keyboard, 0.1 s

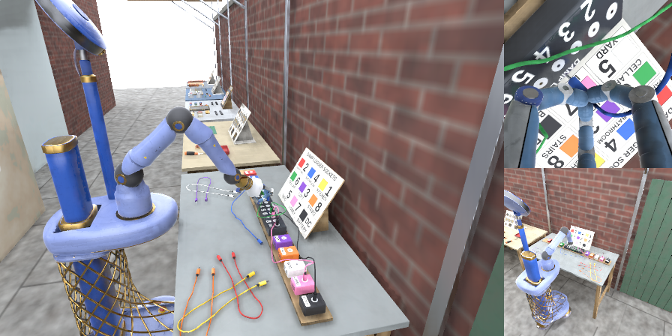R 66 667 1279, 63 62 48, 47 -79 40, 1, tips 0 -8 130, 8 2 134, -8 1 134. Base. Camera 1618, -1 38 92, 100 2 0

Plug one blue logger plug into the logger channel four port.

> z4
